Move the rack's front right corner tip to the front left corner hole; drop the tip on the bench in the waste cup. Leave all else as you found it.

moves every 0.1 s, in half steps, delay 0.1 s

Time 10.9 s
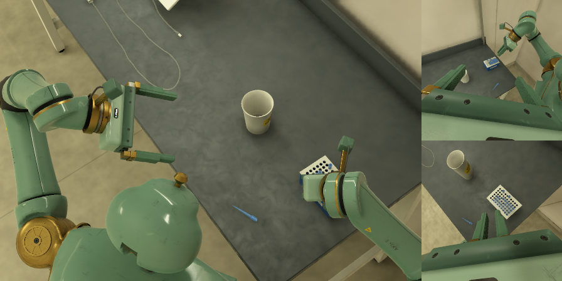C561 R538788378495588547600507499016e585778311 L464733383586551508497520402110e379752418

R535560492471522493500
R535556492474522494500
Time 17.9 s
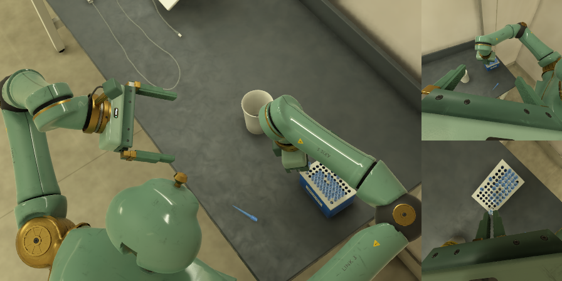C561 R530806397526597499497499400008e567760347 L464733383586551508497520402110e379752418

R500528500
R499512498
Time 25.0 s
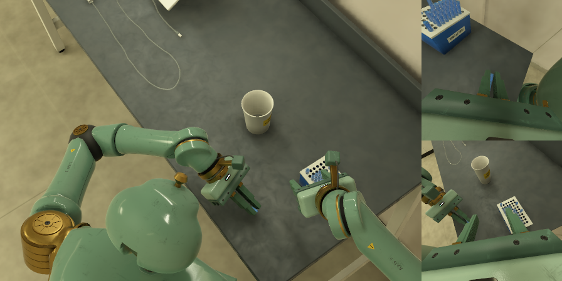C561 R529789381478572566595500531060e586771292 L500818379562566458445500417008e401808418

L515432592501478511500
L516434599502476512500
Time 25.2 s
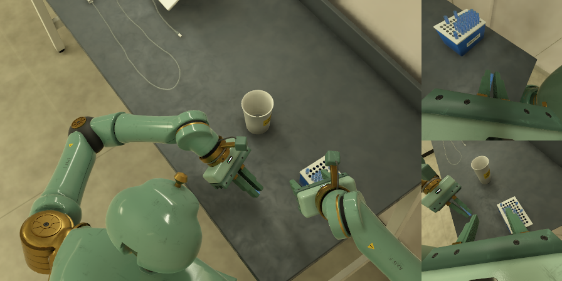C561 R530789381478572566595500531060e586771292 L502810388563568463451498413008e402802420

L514440600505474513500
L513450602507474517500
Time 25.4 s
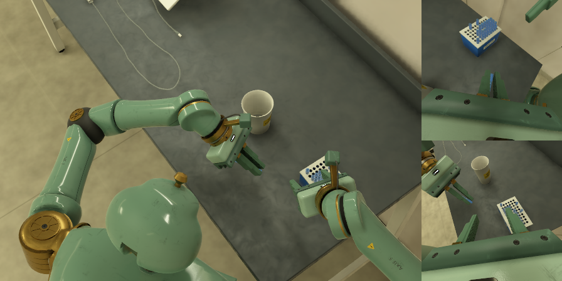C561 R529789381478572566595500531060e586771292 L504804398563571469459497409008e403795422

L514460609507472521500
L515472610509472525500
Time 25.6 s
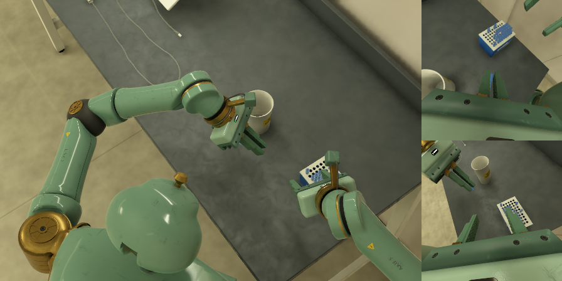C561 R529789381478572566595500531060e586771292 L505799409561576476468496405008e405787423

L512484608510474526500
L509496603511474528500
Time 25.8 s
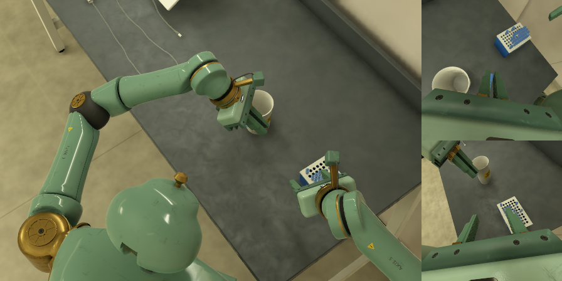C561 R530789381478572566595500531060e586771292 L507796423554583485479496402008e411776423

L507502592511476528500
L504504569511482524500
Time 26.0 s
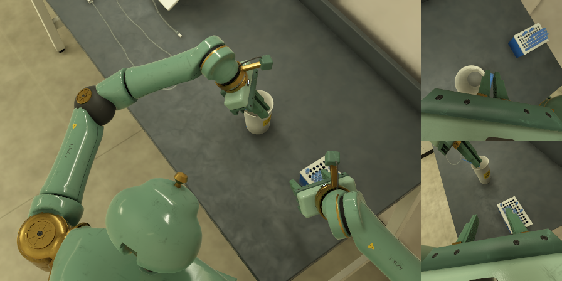C561 R529789381478572566595500531060e586771292 L508796433546588492488498401008e417770421

L503504546507488517500
L501504522
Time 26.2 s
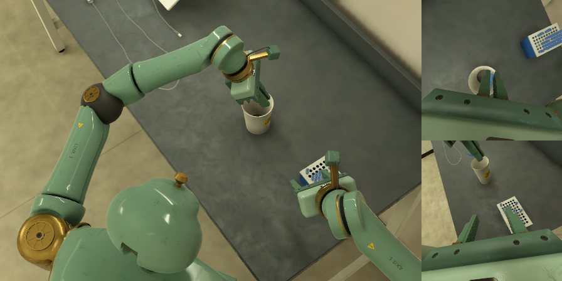C561 R530789381478572566595500531060e586771292 L509796438541591496493499400008e421767420

hold
hold
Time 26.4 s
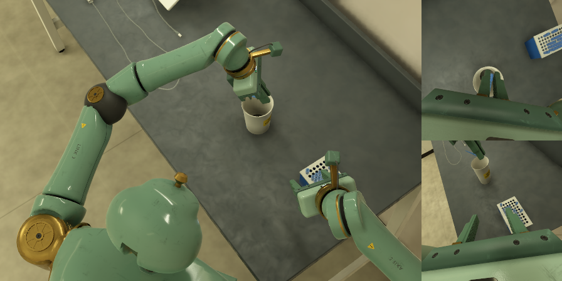C561 R530789381478572566595500531060e586771292 L509797439540592497493499400008e421766419

hold
hold
L499508503
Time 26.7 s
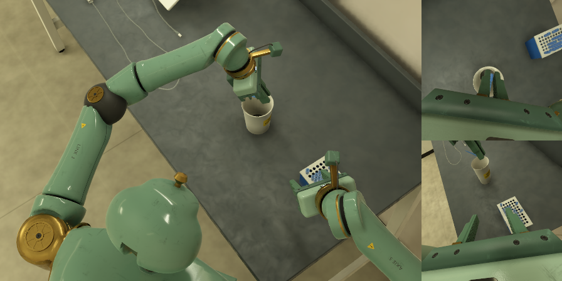C561 R529789381478572566595500531060e586771292 L509797439540592497493500400008e421766419

L499516503
L501520502
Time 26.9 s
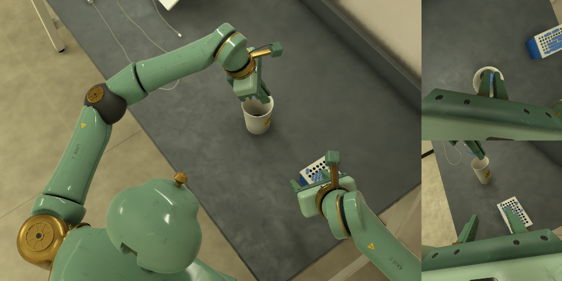C561 R530789381478572566595500531060e586771292 L509797439540592497493500400008e421767419

L500516500
L500510500
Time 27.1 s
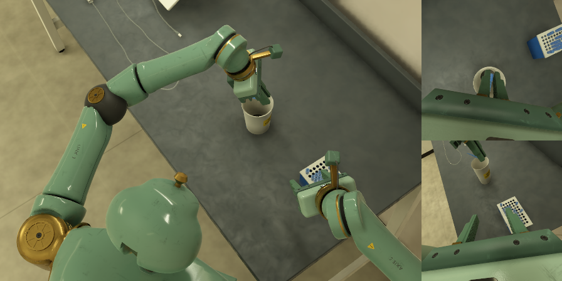C561 R530789381478572566595500531060e586771292 L509799440540592497493500400008e421768419

hold
hold
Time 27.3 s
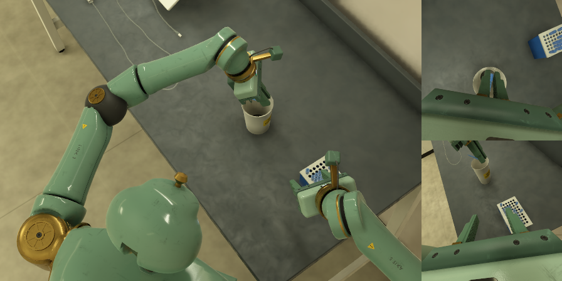C561 R530789381478572566595500531060e586771292 L509801440540592497493500400008e421769420

L499498498
L499498498500500500522
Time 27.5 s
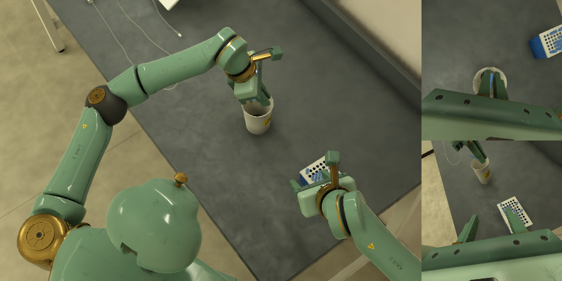C561 R530789381478572566595500531060e586771292 L509801440540592497493500400008e421769420

hold
hold
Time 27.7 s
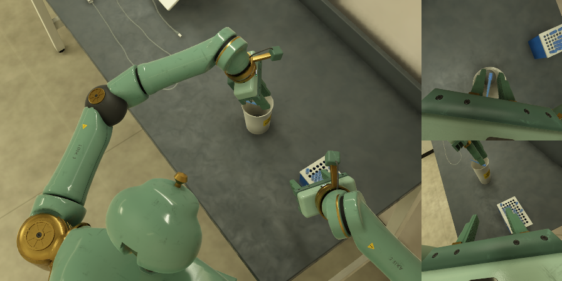C561 R530789381478572566595500531060e586771292 L509801440540592497493500400030e421769420

hold
L499496498
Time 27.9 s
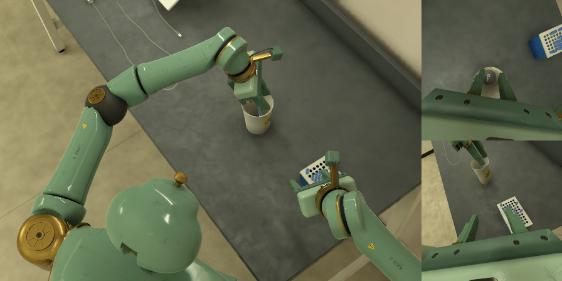C561 R530789381478572566595500531060e586771292 L509801440540592497493500400030e421769420

L495488498
L487474498502498499540
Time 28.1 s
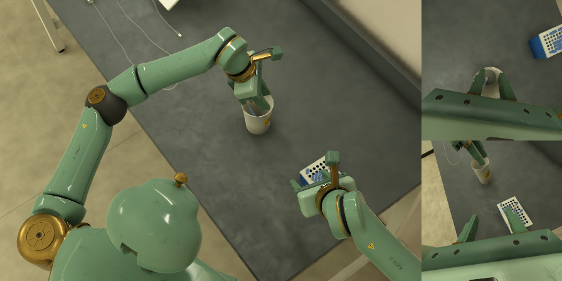C561 R530789381478572566595500531060e586771292 L509800440540592497493500400030e421769420

L475458488502494492540
L464448476502490483540e436508517
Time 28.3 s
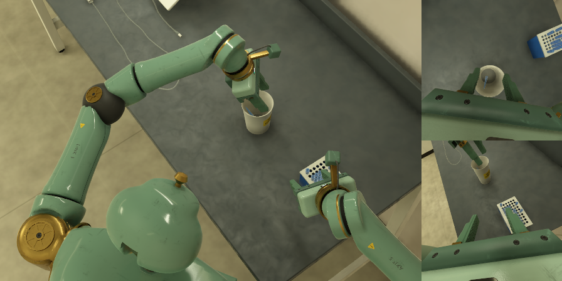C561 R530789381478572566595500531060e586771292 L507797440541591498494501400066e420767420

L458452466500486475540
L460462460501484472500
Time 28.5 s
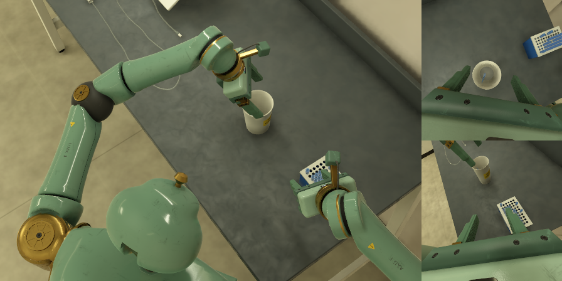C561 R529789381478572566595500532060e586771292 L502791436550587502500502400110e409769423

L462468457501482470500
L464468456500482470500
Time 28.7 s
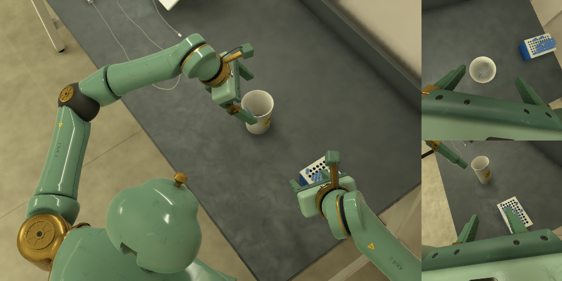C561 R529789381478572566595500531060e586771292 L499788433556583505505502400110e405771423

L463468459500484470500
L466470464502486474500
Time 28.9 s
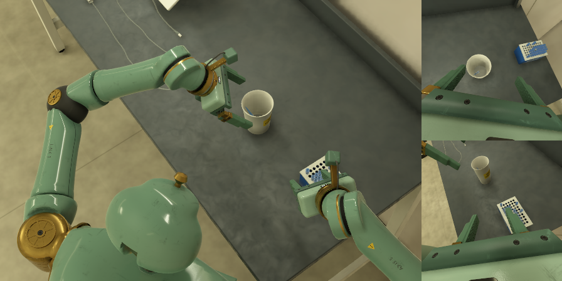C561 R529789381478572566595500531060e586771292 L495785428564576509512502401110e398774424

L476478472501488481500
L485486481499492487500
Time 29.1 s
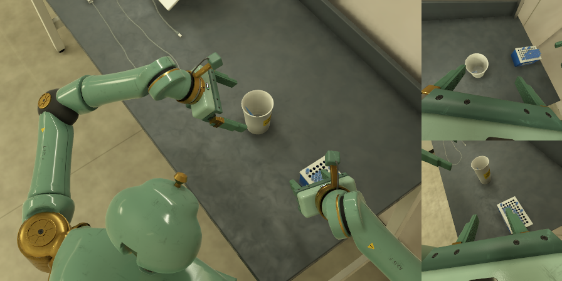C561 R529789381478572566595500531060e586771292 L491782424571569514518501402110e390778424

L494494489
hold
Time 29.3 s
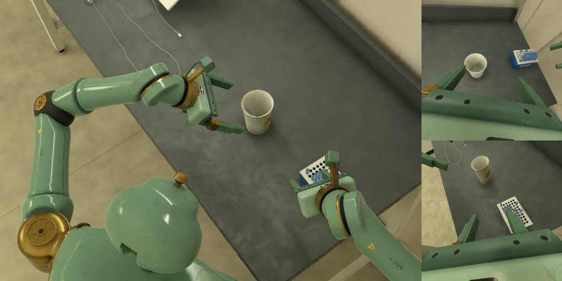C561 R530789381478572566595500531060e586771292 L491782423572567515520500402110e389778424

L499498498
hold
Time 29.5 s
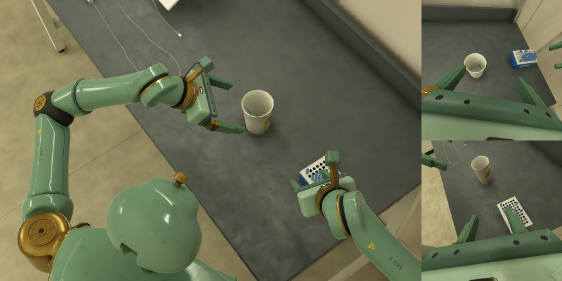C561 R529789381478572566595500531060e586771292 L491781423572567515520500402110e389779424

hold
hold
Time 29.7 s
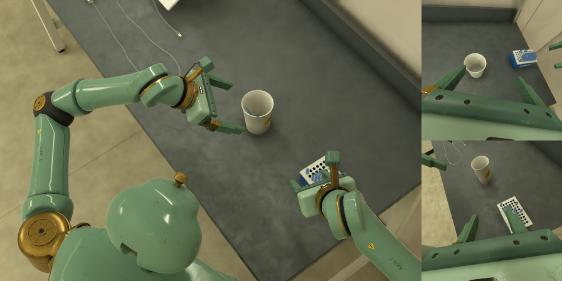C561 R529789381478572566595500531060e586771292 L491781423572567515520500402110e388779424

hold
hold
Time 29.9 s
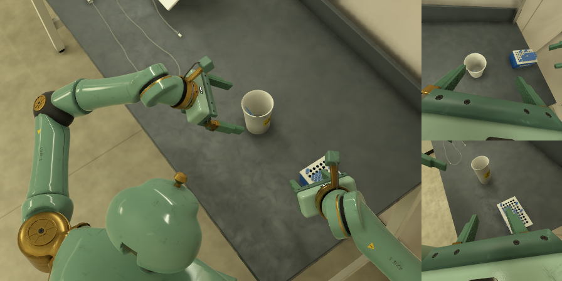C561 R529789381478572566595500531060e586771292 L491781423572568515520500402110e388779424

hold
hold
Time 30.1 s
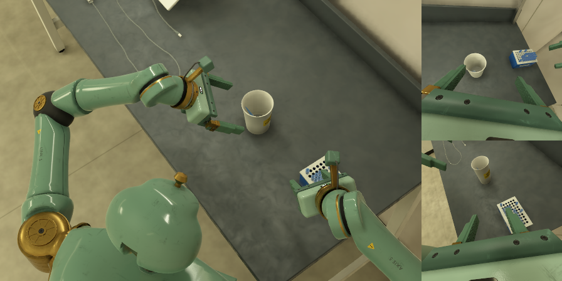C561 R529789381478572566595500531060e586771292 L491781423572568515520500402110e388779424

done
